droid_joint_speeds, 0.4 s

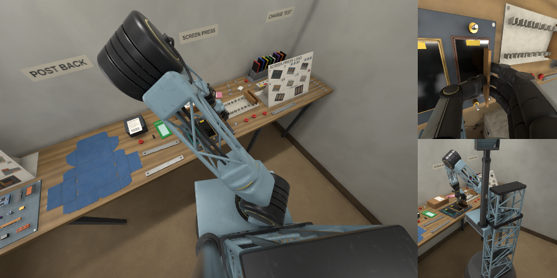R joints -56 43 -51 123 17 25 70, 619 25 70, 14 -40 -90, 31 -85 43, 0, tips 0 -13 176, 30 9 179, 0 10 178, -30 11 177. Torso joints 489. Base. Camera 9 194 805, 52 -7 -85, -14 -99 0

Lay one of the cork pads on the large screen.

[0.02, 0.01, 0.02, 0.00, 0.01, -0.01, 0.00, 0.99, 0.000, -0.034, 0.014, 0.000, 0.020, 0.006, 0.000, 0.022, 0.007, 0.000, 0.016, 0.005, 0.000, 0.000, 0.000, 0.000]
